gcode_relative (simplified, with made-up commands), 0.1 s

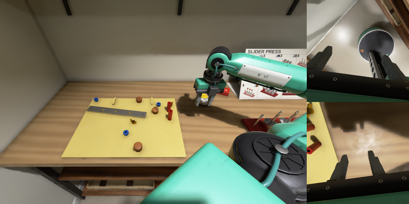R 327 -499 135, 0 0 -100, -58 -81 0, 44. L 350 351 329, 0 1 -100, 0 -100 -1, 110. Base. Head -37 42. Camera 119 -52 528, 59 -45 -66, -61 -80 0

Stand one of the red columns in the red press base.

T1 G91 G1 X16.2 Y16.7 Z-3.7 A0.2 B0.0 C1.7 S44.4
